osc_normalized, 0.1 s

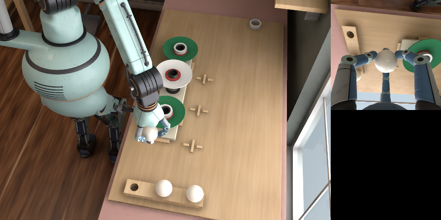R -375 -418 156, -1 0 -100, 92 -39 -1, 47, tips 0 -31 146, 28 16 146, -28 16 146. Base. Camera -1001 -625 1187, 57 14 -81, 23 -97 -1

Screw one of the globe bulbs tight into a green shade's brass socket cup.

[0.132, -0.019, 0.032, 0.001, -0.004, 0.278, 0.54, 0.000, 0.000, 0.000, 0.000, 0.000, 0.000, 0.000, 0.000, 0.000, 0.000, 0.000, 0.000]
